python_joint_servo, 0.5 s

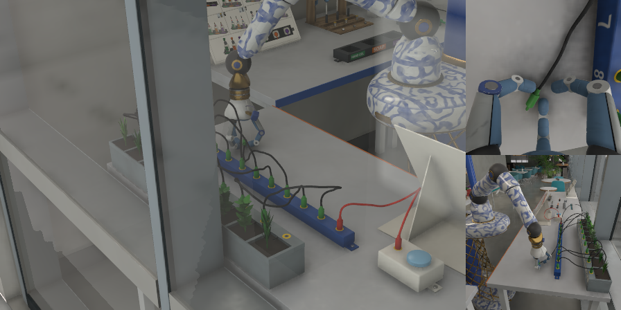R joints 35 56 5 89 11 34 -4, 522 -237 3, 11 14 -98, 78 -62 0, 27, tips 0 -22 132, 19 11 131, -19 11 131. Torso joints 576. Base. Camera 1644 1354 1013, -50 -73 -47, -81 59 -5
arm.servo_j([0.616, 0.976, 0.080, 1.561, 0.197, 0.601, -0.065])
arm.gripper.move(0.027)
arm.move_thumb(0.000, -0.022, 0.132)
arm.move_index(0.019, 0.011, 0.131)
arm.move_middle(-0.019, 0.011, 0.131)
torso.move(0.576)
base.move(0.000, 0.000, 0.000)

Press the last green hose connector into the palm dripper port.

arm.servo_j([0.617, 0.990, 0.084, 1.567, 0.196, 0.577, -0.075])
arm.gripper.move(0.019)
arm.move_thumb(0.000, -0.018, 0.132)
arm.move_index(0.014, 0.008, 0.133)
arm.move_middle(-0.015, 0.009, 0.132)
